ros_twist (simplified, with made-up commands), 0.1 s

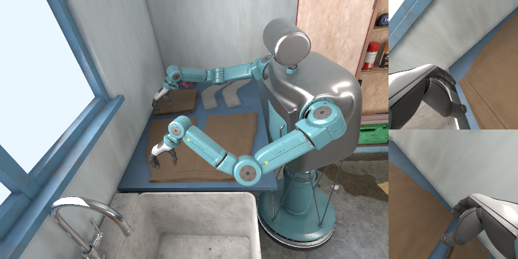R 670 -343 954, 0 0 -100, 100 -8 0, 55, tips 15 12 124, 21 81 125, 4 82 125. L 668 98 954, 0 1 -100, -99 17 0, 55, tips 15 -11 124, 21 -81 125, 4 -82 125. Base. Camera 512 797 1634, 1 -79 -61, -98 12 -17

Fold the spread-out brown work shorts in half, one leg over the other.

right_twist: {linear: {x: 0.115, y: -0.051, z: -0.068}, angular: {x: 0.02, y: 0.02, z: -0.12}}
right_gripper: {position: 0.055}
right_thumb: {thumb_x: 0.000, thumb_y: 0.000, thumb_z: 0.000}
right_index: {index_x: 0.000, index_y: 0.000, index_z: 0.000}
right_middle: {middle_x: 0.000, middle_y: 0.000, middle_z: 0.000}
left_twist: {linear: {x: 0.108, y: -0.045, z: -0.060}, angular: {x: 0.01, y: -0.03, z: -0.12}}
left_gripper: {position: 0.055}
left_thumb: {thumb_x: 0.000, thumb_y: 0.000, thumb_z: 0.000}
left_index: {index_x: 0.000, index_y: 0.000, index_z: 0.000}
left_middle: {middle_x: 0.000, middle_y: 0.000, middle_z: 0.000}
cmd_vel: {linear: {x: 0.000, y: 0.000}, angular: {z: 0.00}}
